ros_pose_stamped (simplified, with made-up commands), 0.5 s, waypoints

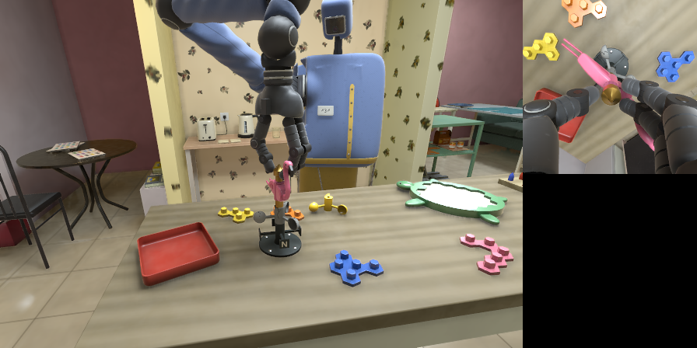R 770 -204 207, 1 -1 -100, 52 85 0, 28, tips 0 -26 177, 15 25 178, -15 24 179. Camera 1355 -154 403, -93 -14 -34, -14 99 -4
pose: {position: {x: 0.7704, y: -0.2038, z: 0.2066}, orientation: {x: 0.270, y: 0.963, z: -0.002, w: 0.003}}
gripper: {position: 0.0275}
thumb: {thumb_x: 0.0000, thumb_y: -0.0256, thumb_z: 0.1766}
index: {index_x: 0.0152, index_y: 0.0245, index_z: 0.1784}
middle: {middle_x: -0.0152, middle_y: 0.0244, middle_z: 0.1786}

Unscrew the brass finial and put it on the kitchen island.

pose: {position: {x: 0.7696, y: -0.2035, z: 0.2056}, orientation: {x: 0.664, y: 0.748, z: -0.002, w: 0.001}}
gripper: {position: 0.0272}
thumb: {thumb_x: 0.0000, thumb_y: -0.0254, thumb_z: 0.1765}
index: {index_x: 0.0152, index_y: 0.0238, index_z: 0.1785}
middle: {middle_x: -0.0152, middle_y: 0.0236, middle_z: 0.1785}
